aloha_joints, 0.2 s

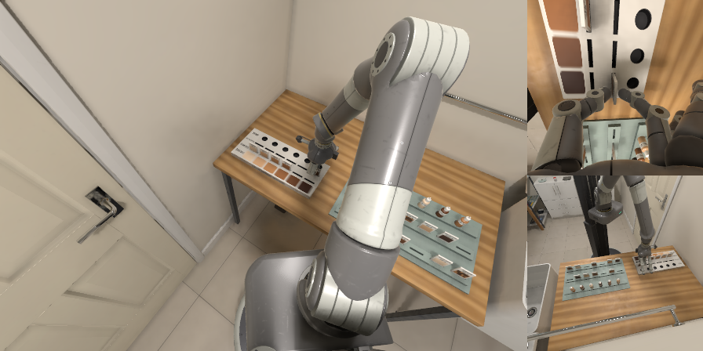R joints 23 41 13 114 -38 26 48, 563 -120 81, 9 -7 -99, 77 -63 12, 11, tips 0 -18 176, 30 124 157, 0 16 178, -30 122 160. Torso joints 797. Base. Camera 10 151 893, 55 -5 -84, -9 -100 0
[0.403, 0.719, 0.231, 1.985, -0.660, 0.456, 0.829, 0.07, 0.000, -0.018, 0.176, 0.030, 0.124, 0.157, 0.000, 0.016, 0.178, -0.030, 0.122, 0.160, 0.797, 0.000, 0.000, 0.000]

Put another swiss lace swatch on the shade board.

[0.399, 0.722, 0.226, 1.986, -0.660, 0.448, 0.835, 0.07, 0.000, -0.018, 0.176, 0.030, 0.124, 0.157, 0.000, 0.016, 0.178, -0.030, 0.125, 0.156, 0.797, 0.000, 0.000, 0.000]
